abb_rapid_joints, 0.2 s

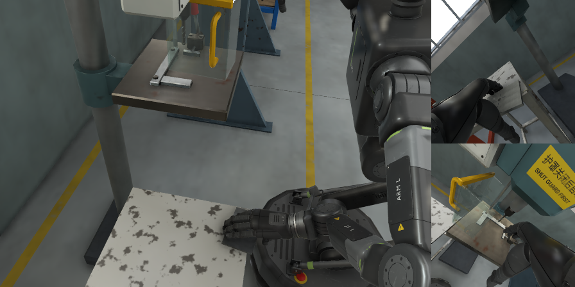R joints 138 21 -78 112 -83 101 -88, 369 -10 1120, 0 0 -100, 100 0 0, 96, tips 15 -12 123, 21 106 124, 4 106 125, -13 107 122, -28 104 102. L joints 5 76 -70 128 -57 -62 119, 303 301 639, 43 0 -90, -90 -1 -43, 96, tips 15 13 123, 21 -106 124, 4 -108 125, -13 -107 122, -28 -104 102. Torso joints 190. Camera 327 809 1420, 11 -72 -68, -98 -19 5
T_ROB_R: MoveAbsJ [137.6,21.1,-77.7,112.5,-83.3,101.4,-87.8], vmax, fine, tool0;
T_ROB_R: g_MoveTo 96.0;
T_ROB_R: Set_thumb [14.9,-12.0,123.1];
T_ROB_R: Set_index [21.1,105.6,124.2];
T_ROB_R: Set_middle [3.9,106.3,125.3];
T_ROB_R: Set_ring [-12.6,106.7,121.6];
T_ROB_R: Set_little [-28.2,104.3,102.2];
T_ROB_L: MoveAbsJ [4.7,75.9,-70.4,127.7,-56.7,-62.0,118.9], vmax, fine, tool0;
T_ROB_L: g_MoveTo 96.0;
T_ROB_L: Set_thumb [15.1,12.6,122.9];
T_ROB_L: Set_index [21.0,-106.0,124.0];
T_ROB_L: Set_middle [3.8,-108.1,125.3];
T_ROB_L: Set_ring [-12.6,-107.2,121.7];
T_ROB_L: Set_little [-28.3,-104.0,102.5];
Set_torso [190.2];

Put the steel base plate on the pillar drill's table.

T_ROB_L: MoveAbsJ [3.0,75.9,-70.8,127.8,-62.3,-65.3,121.0], vmax, fine, tool0;
T_ROB_L: Set_thumb [15.2,11.8,123.4];
T_ROB_L: Set_index [20.9,-106.0,124.5];
T_ROB_L: Set_middle [3.8,-106.6,125.6];
T_ROB_L: Set_ring [-12.5,-106.3,121.8];
T_ROB_L: Set_little [-28.3,-104.4,102.5];
